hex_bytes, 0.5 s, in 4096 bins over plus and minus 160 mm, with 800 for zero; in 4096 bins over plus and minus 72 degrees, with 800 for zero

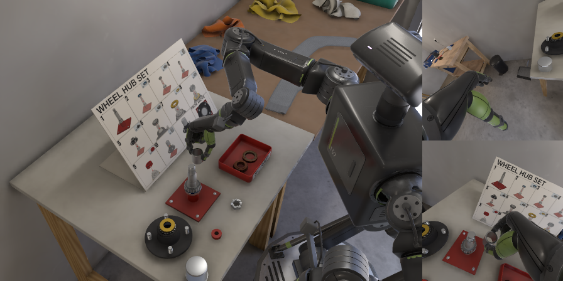R -36 836 751, -17 95 -25, -84 -1 54, 15, tips 15 26 124, 15 67 126, 7 45 62, -10 43 56, -22 42 51. L 97 765 269, 0 100 0, 99 0 16, 96, tips 15 12 123, 21 -106 124, 4 -106 125, -13 -107 122, -28 -104 102. Base. Camera 989, 0 72 69, 100 0 0

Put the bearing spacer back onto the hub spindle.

AC476B64783180174DFFF8008008008008008008008008008008008008008008007FB802801800800800000800800800800800800800800800800800800800800800800800800
